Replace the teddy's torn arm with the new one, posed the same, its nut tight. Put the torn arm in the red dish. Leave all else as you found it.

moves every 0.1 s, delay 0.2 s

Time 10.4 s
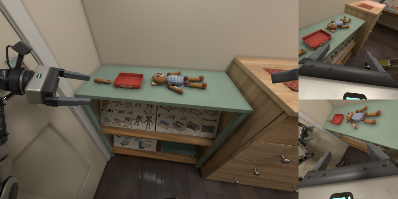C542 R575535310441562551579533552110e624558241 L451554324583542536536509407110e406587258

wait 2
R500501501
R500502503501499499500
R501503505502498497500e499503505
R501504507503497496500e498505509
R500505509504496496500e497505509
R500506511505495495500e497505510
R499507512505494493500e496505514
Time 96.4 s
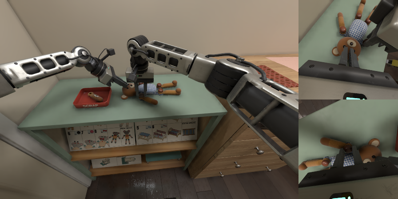C542 R489586354500600501400500510025e547537312 L470580365563574524535500406006e400535290

R499502501500549501500
R499502501500543501510
R499501502500509501505
R500501502500472500500
R500501502500455500500
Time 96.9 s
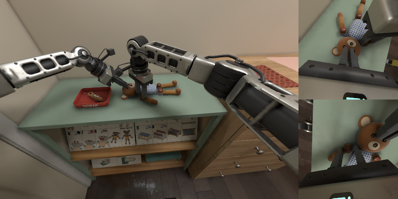C542 R489586354500600501438500578032e547538312 L470580365563574524535500406006e400535290

R500501501499451500500
R500501501499451500500
R500501501500452500500
R500501501500452500500
R500501501500455499500
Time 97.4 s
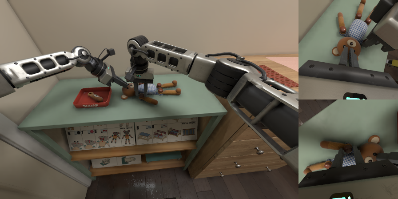C542 R489586354500600500400500505030e547537312 L470580365563574524535500406006e400535290

R500502502500472499500
R500501502500490500500
R500501501
hold
hold
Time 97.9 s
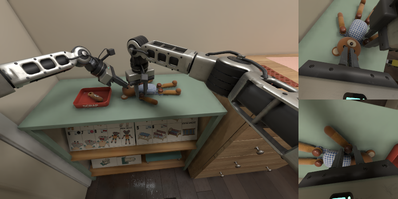C542 R489586354500600501411500454030e547536312 L470580365563574524535500406006e400535290

R500501501500500500485
hold
hold
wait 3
R500501502499515500500
R500501502499530500500
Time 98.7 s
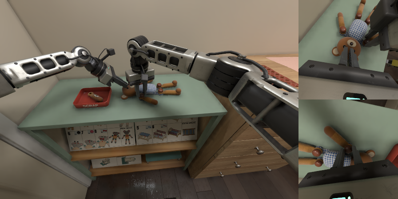C542 R489586354500600501411500454025e547536312 L470580365563574524535500406006e400535290

R500501501500535500500
R500501501500536500500
R500501501500536500500
R499501501500534500500e499506499
R499501501500521501500
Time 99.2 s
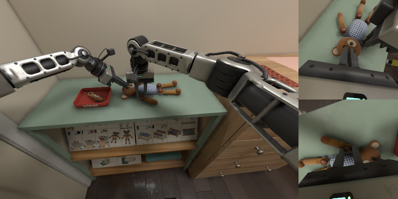C542 R489586354500600501400500500025e547536312 L470580365563574524535500406006e400535290

R499502501500508501500
hold
hold
R499502501499500500510 L495499498499500502506
R499499501499500500508 L492483497499500502523
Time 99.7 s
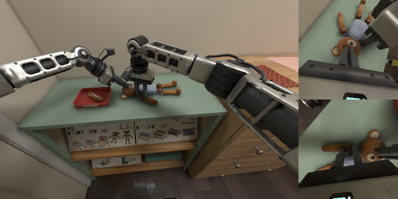C542 R489586354500600501405500532025e547537312 L470580365563574524535500406006e400535290

R500487501 L497466499
R501472499502500501507 L503458501500500500511
R505465497508500504500 L506463502
R509464496514500507511 L504472502
R512469494517500509500 L503484501
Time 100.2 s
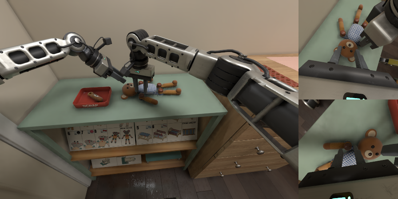C543 R489580354499600501405499532034e548534312 L469568364562575523535500406040e399529289

R512475493517500509505
R510481493515500508500 L500500500
R507484494512500507500
R504491496507500504500
hold
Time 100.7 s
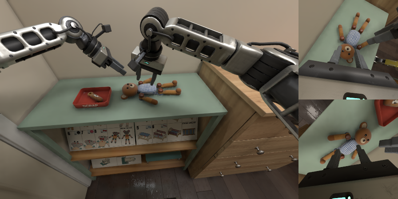C543 R494564350485594531407475528050e568531310 L470560365562575523535500406040e400525290

hold
hold
hold
hold
hold
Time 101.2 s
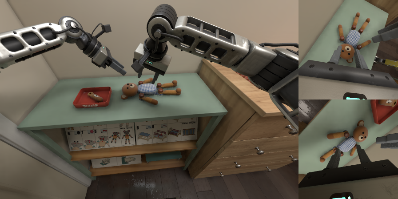C543 R495561349481591537408470527050e572531309 L470560365562575523535500406040e400525290

hold
hold
hold
hold
hold
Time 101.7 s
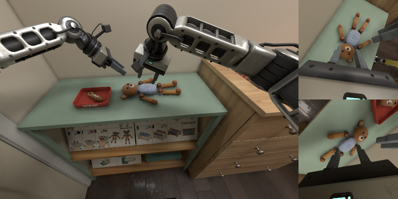C543 R495561349481591536408471527050e572531309 L470560365562575523535500406040e400525290

hold
hold
hold
hold
hold
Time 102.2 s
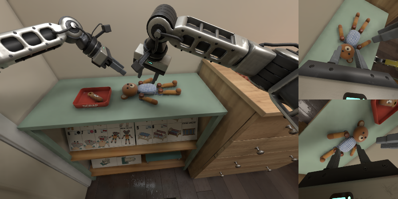C543 R495561349481591536408471527050e572531309 L470560365562575523535500406040e400525290

done
